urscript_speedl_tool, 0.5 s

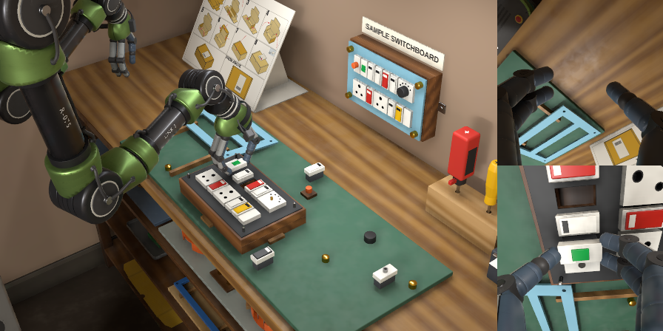R -81 918 1277, -1 100 -2, -83 -2 -56, 39, tips 0 -28 145, 12 28 146, -12 28 146. L -378 840 1644, 0 100 0, 23 0 97, 56, tips 0 37 146, 12 -36 146, -12 -36 147. Base. Camera 1006, -3 59 81, 100 6 0

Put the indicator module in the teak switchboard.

speedl(in_tool([0.001, 0.001, 0.020, 0.00, 0.00, 0.00]), a=5) # right
rq_move(207) # right
set_thumb([0.000, 0.017, -0.007]) # right
set_index([0.000, -0.014, -0.005]) # right
set_middle([0.000, -0.014, -0.005]) # right
speedl(in_tool([0.000, 0.000, 0.000, 0.00, 0.00, 0.00]), a=5) # left
rq_move(141) # left
set_thumb([0.000, 0.000, 0.000]) # left
set_index([0.000, 0.000, 0.000]) # left
set_middle([0.000, 0.000, 0.000]) # left
set_base([0.000, 0.000, 0.000])
